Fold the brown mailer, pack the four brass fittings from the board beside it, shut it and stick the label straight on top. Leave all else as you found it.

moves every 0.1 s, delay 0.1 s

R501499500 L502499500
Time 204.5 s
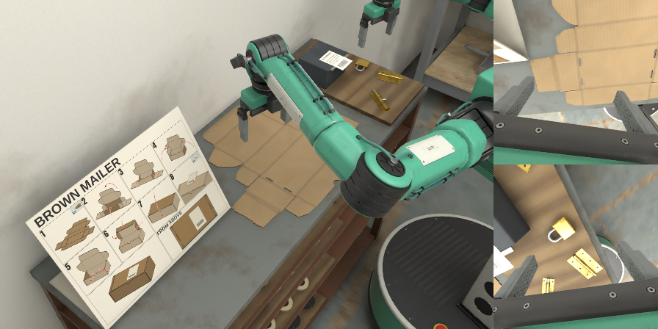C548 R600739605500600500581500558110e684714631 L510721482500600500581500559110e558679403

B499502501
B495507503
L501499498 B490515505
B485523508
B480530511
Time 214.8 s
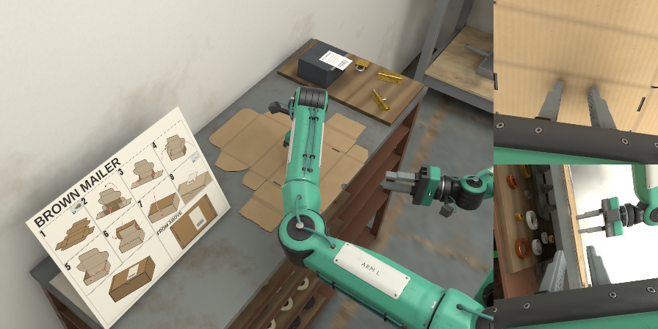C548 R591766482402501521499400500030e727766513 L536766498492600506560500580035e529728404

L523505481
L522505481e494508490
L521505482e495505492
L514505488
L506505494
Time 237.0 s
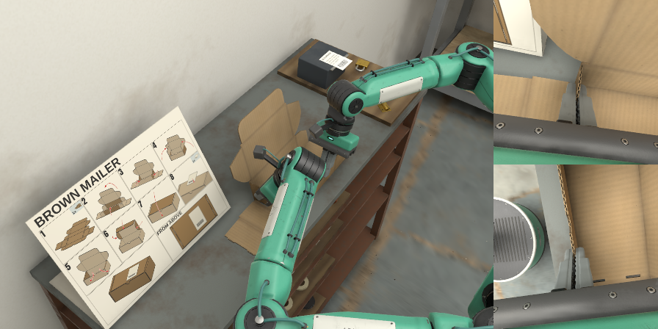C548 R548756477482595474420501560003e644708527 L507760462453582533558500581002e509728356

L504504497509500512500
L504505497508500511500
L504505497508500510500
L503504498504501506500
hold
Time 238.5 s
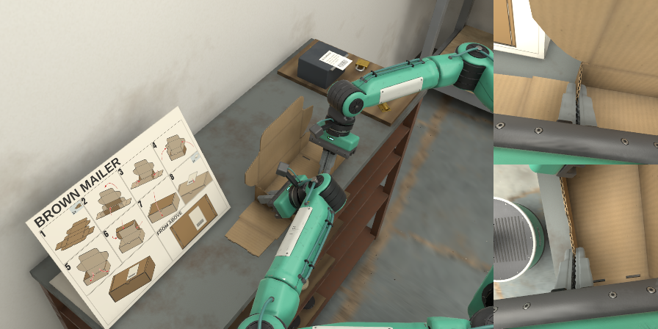C548 R549756477482595474419501559003e644708527 L508761461436563545558500581002e509733350

hold
hold
L502503500501500501500
hold
R507489506500500499500
R518471517500499499528
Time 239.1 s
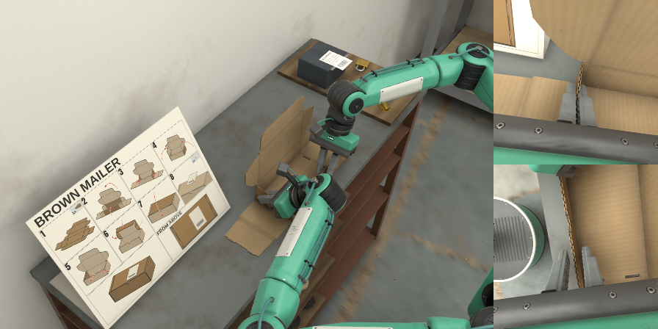C548 R549756477483595474419502559019e645707528 L508761461437562546558500581002e509733350

R532469520497499503500
R545482514492499507500e557506519
R549502509489500508500e565517518
R546516507490500508500
R529527508493500506500
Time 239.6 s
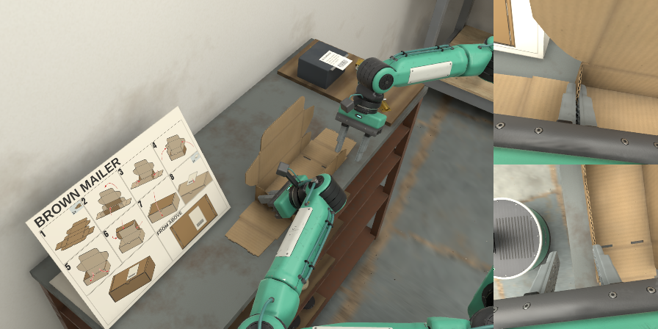C548 R569748486474589463419501559047e673711537 L509761461437563546559500581002e509733350

R506532511496500503500
R486526514
R475512517 L499503499
R471502512e471500496
R469500503e468498495
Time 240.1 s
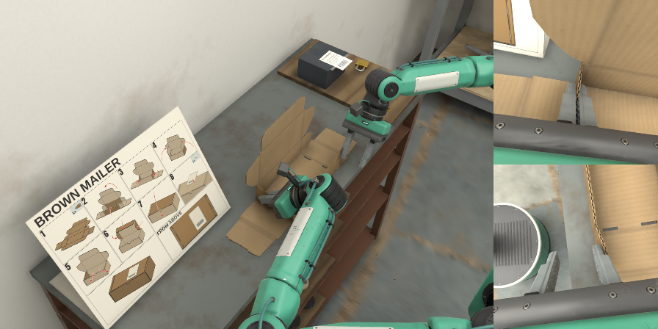C548 R568759492471586459419501558046e674718537 L509761460436563545558500582002e509733350

R473500490e471498495
R480499478501500500460
R489498477
R496498486
R501499495
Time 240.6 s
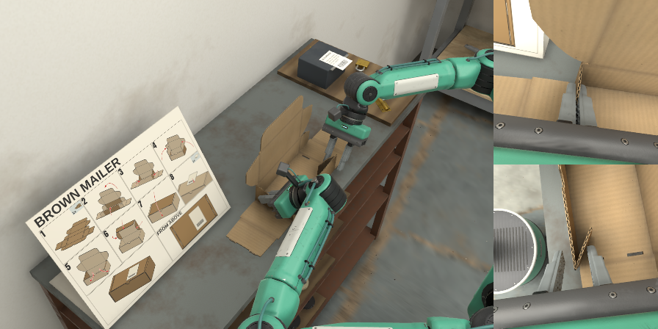C548 R555759486472587459419501558011e661717534 L509761461437563546559500581002e509733350

R502500497
hold
R502499497
R502499497
hold
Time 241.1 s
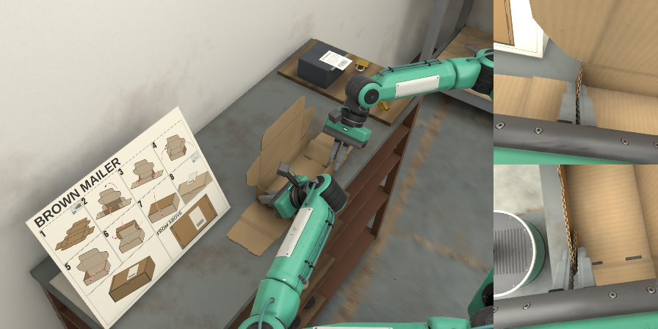C548 R555759486470587460419499559007e661717534 L509761461437563546559500581002e509733350

R502500497499499500509
R504498502
R507496510
R513494525498507500500
R520493539496520502484e540500507
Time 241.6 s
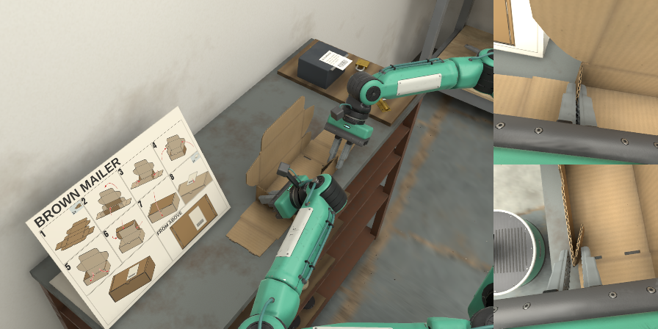C548 R557758489470586460420500560016e663717534 L509761461437563546559500581002e509733350

R518494543491528499500e541499506
R508497538484529494500e521503502
R497499533478528489500e504507500
R493500530475527487500e496506500
R491501528475528487500
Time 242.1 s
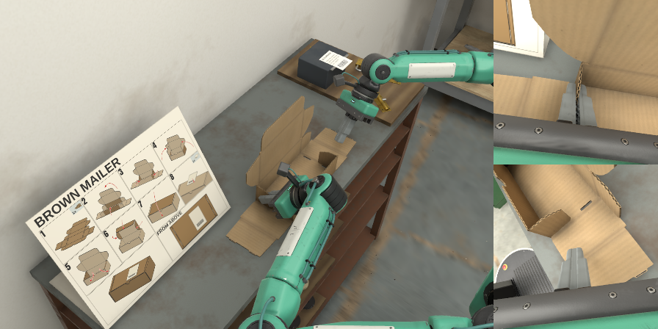C548 R561756510458579456460528587000e677718537 L509761461437563545558500581002e509733350

R488500527476528488500
R482502524477529488500
R474506521478530487500
R468507517480529488500e475502496
R467508513482527490500
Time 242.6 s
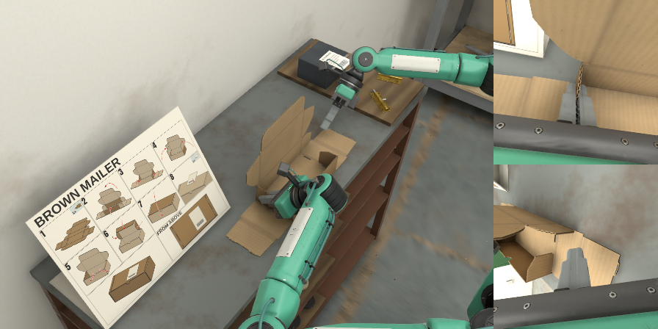C548 R551758523450569447518568571000e672722536 L509761461437563546558500581002e509734350

R471506502488520493500
R476505489495509496500
R482503482
R491503482500500501500
R505502485
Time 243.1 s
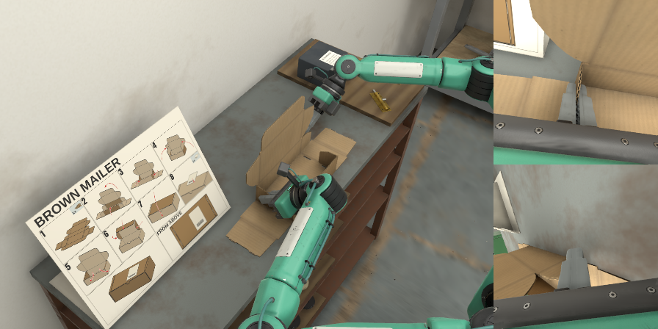C548 R538761520445566449539575554000e661723534 L509761461437563546558500581002e509734350

R519501488500501502500e521499505
R523499486501502502500
R520497481504504501500
R512497476508506500500
R506497474513507500500
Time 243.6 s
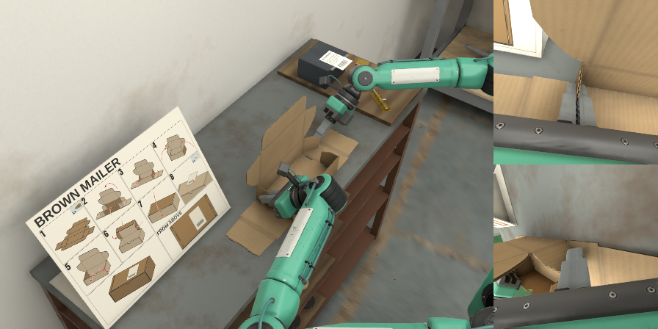C548 R547762511440567457541572556000e673719536 L509761461438563547560500580002e509734350

R500498474516506499500
R495499475517505496500
R488500477517504494500
R483500481517503492500
R478500487516502492500e455474486
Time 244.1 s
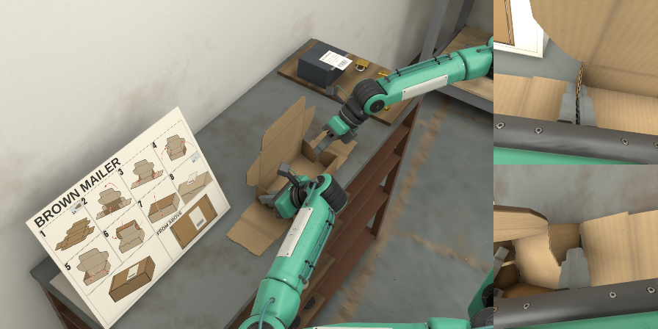C548 R543762498442580486551549571000e662703534 L509761461437563546559500581002e509734350

R474501493514501492500e453479483
R479501497509501494500
hold
R499498501501500500500
hold
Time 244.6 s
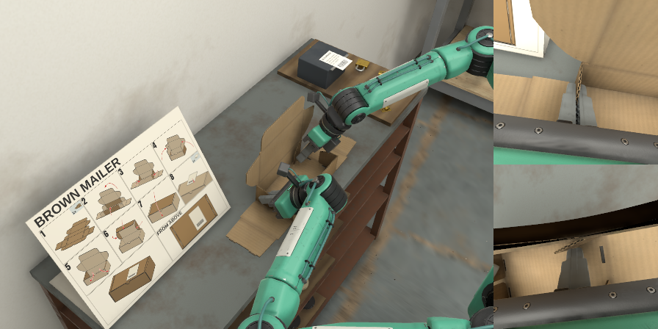C548 R535762496449586498555534576000e649697528 L509761461437563545558500581002e509733350

R511493504495498497500
R529483511488495492500
R541479521484493490500
R543481528484493492500
R543487535486493494500e536512510
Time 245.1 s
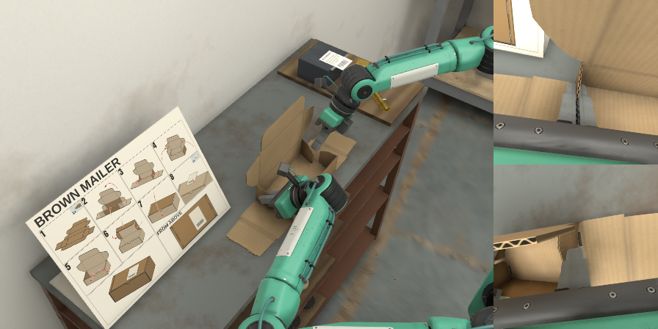C548 R547755503459589480553541574000e659698532 L509761461437563545558500581002e509733350

R543492541487494496500e536512508
R542493544488495498500e534516507
R542494545488496498500e529515505
R532496534491497499500e520508502
R514498514e505505501
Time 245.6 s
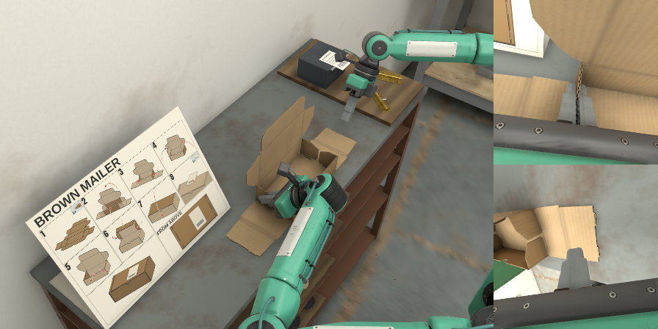C548 R569751526467584457549554568000e678705537 L509761461437563545558500581002e509733350

hold
R499499498
hold
R501505501 L499503499502500500500
R501514503499500500500 L498503499505500498500
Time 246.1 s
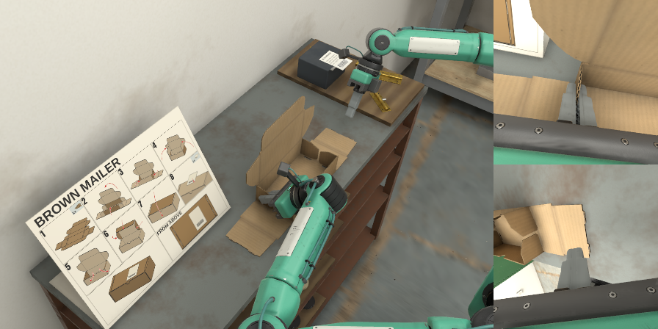C548 R571751528467583456549555568000e681706537 L509761461437563546558500581002e509733350

R502521504 L498503499507500496500
R502523504499500501500 L498503499507500496500
R499519502499500501500 L498503499506500497500
R496514497499500500500
R492508490e492501499
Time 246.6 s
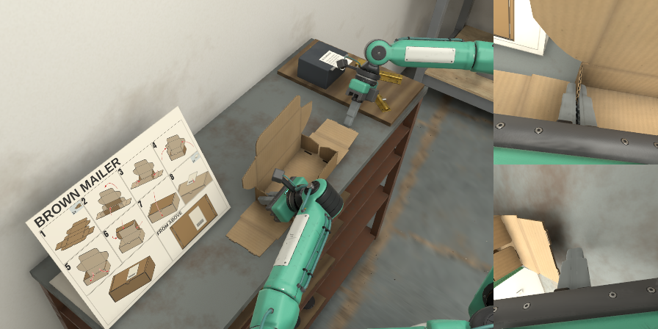C548 R570763530467582454548557566000e680712537 L509761460441562552558488580002e509736345

R490505486
R489496484
R489485485500500500520
R489478485
R488473483500500500540
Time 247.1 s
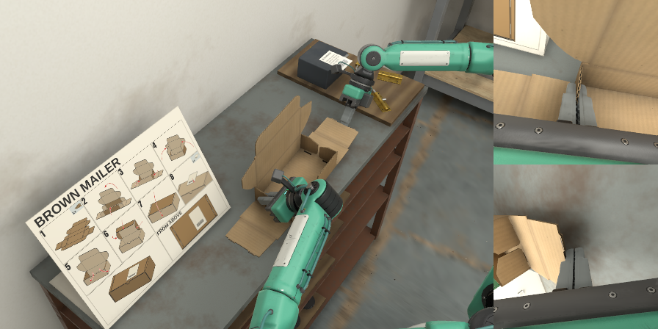C548 R566760524467582454549557566012e677711537 L508761460441562551558489581002e509736345

R486474481497500502540 L501504501501500501500
R485476479493500505540e492497499 L502504501499500502500e501499505
R483484476492500506530e492501499 L503504503498500503500
R482490475493500506515 L503504502497500504500
R483499476494500505500 L502504501497500504500
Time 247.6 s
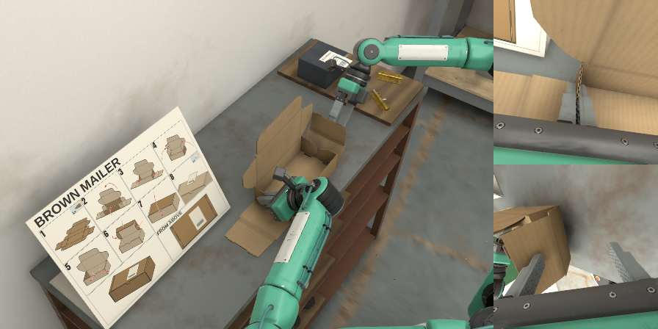C548 R558749512462575447544566561095e673708536 L508761460439562549558494581002e509735347

R484502478495500504485 L501504501497500504500
R486504479 L501504501497500503500
R486503480499500501473
R486503480501500500500e483498497
R486504481504500497492e478490495
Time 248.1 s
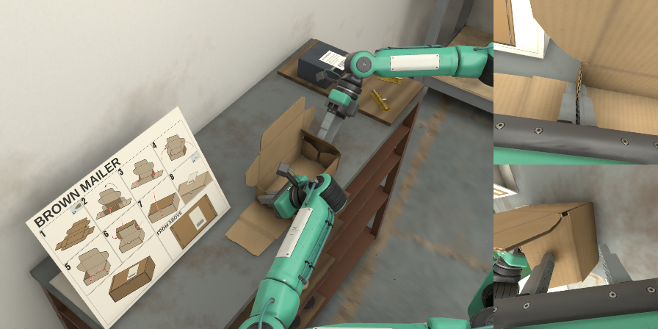C548 R550750501458570442541571557062e667712535 L509761461437563546559500581002e509734350

R489504484509500495500
R493505489514502493500
R495503494518503492500
R498505497521503492493
R498506500522504493500
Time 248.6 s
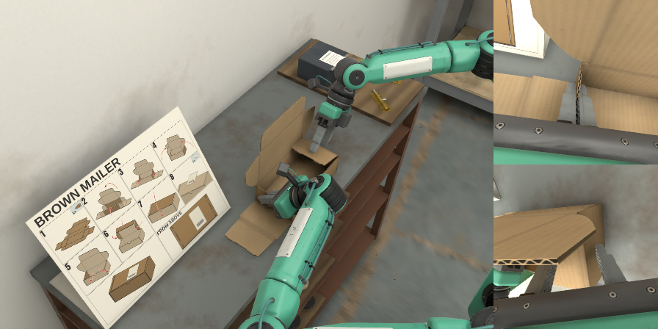C548 R545753495466587465551548571047e655699531 L509761461437563546559500581002e509734350

R498506502523504494488e479468486
R497506503523503495500e479471485
R496506502522502497500e478475484
R496508505522502500500
R496510507522502503490
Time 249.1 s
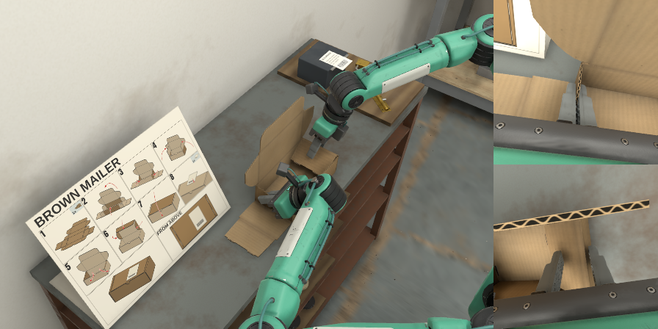C548 R543756496471595506558512581035e645684523 L508761460437563545558500581002e509734350

R497510510520502507487
R495510511518501512491
R496510514516501516496
R497512516515501518490e504504504
R500513516511501513490e503507504
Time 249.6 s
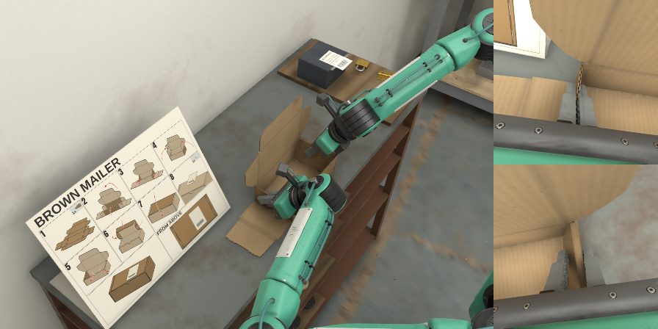C548 R541758501449578536558501581021e645679521 L509761460437563545558500581002e509733350

R503512513505501505487
R503513512
R504513512
R504516512
R504520513
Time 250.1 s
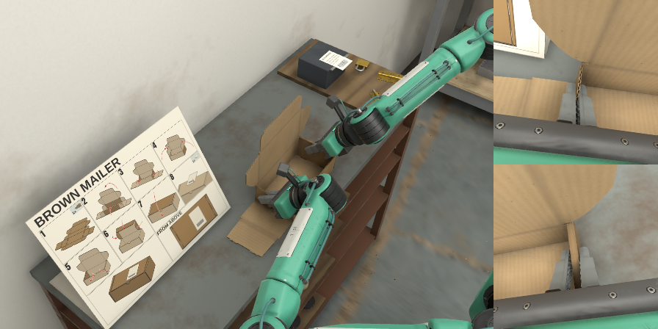C548 R541758502443573536557503582012e648680523 L509761460437563545558500581002e509734351

R505524513
R505524511
R505525510
R505519510501503497497
hold
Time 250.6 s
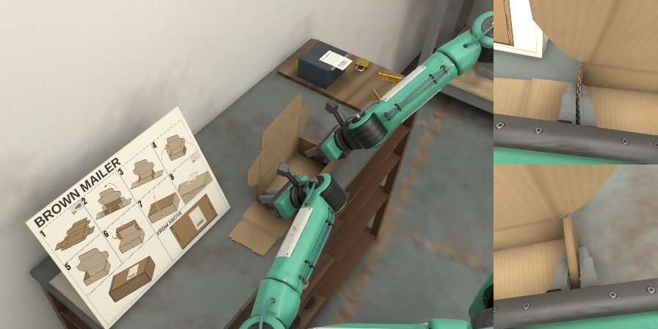C548 R541762503443573537556501583010e646683523 L509761461437563546559500580002e509734350

hold
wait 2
R503512508500504498509
R502513506 L499503499500499501528
R500512504 L499501499499499500500
R498510501 L501497500499499498500
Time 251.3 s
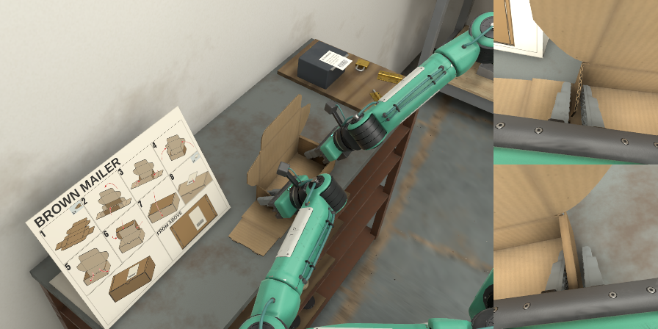C548 R542763504446575538558500581019e646683523 L509761461437563546559500581025e509734350

R497508500 L502493501498500497500
R497505500501500501482e494502498 L504488499497500495500
L511475487496500488500
L517463474495501480470
L505471464496504473500e496485464
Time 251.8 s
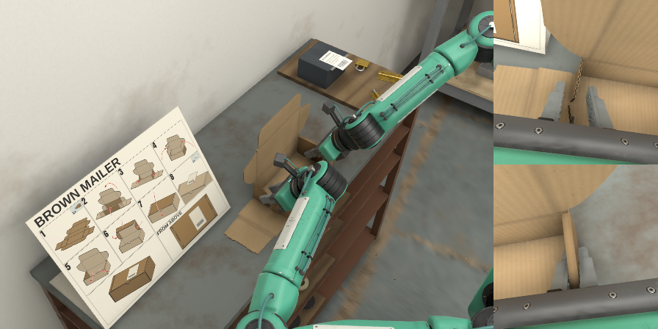C548 R541764503447576538558500581009e645682522 L513753457448574542559496581029e508730350

L487488460498507468500e499495448
L472501457499508465500e503506442
L466507456500509463500e506509448
R499505501 L464509456501510463500
L466507459502509466500
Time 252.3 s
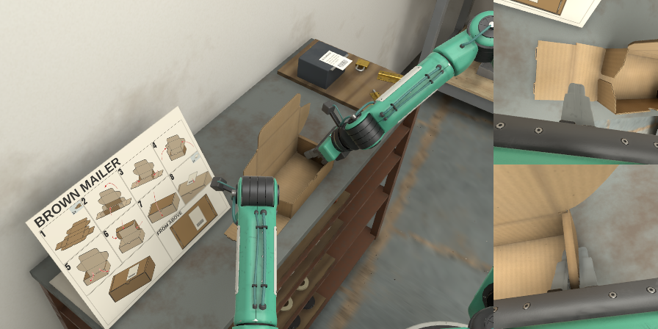C548 R541764503447576538558500581009e645682522 L503750435507590544557460572000e509728325

L480504474501505479500
L494502491500502492500
hold
hold
hold
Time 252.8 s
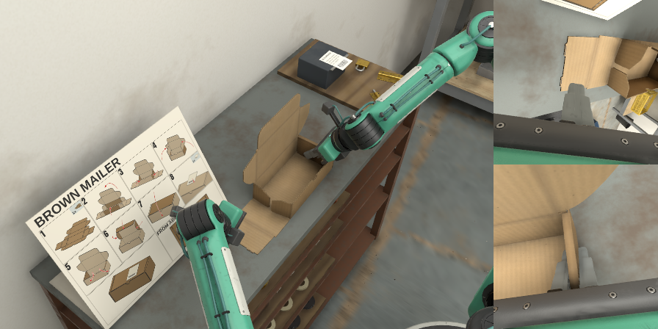C548 R541764503447576538558500581009e644682522 L496751425533583544549445567000e511731318

hold
R500505502499501504500 L498509499500499500500
R500505502496501506500 L495518497501499500500
R500505502495501506500 L494522496501499499500
R500505502495501506500 L495521497502499499500
R500505501497501505500 L499517501
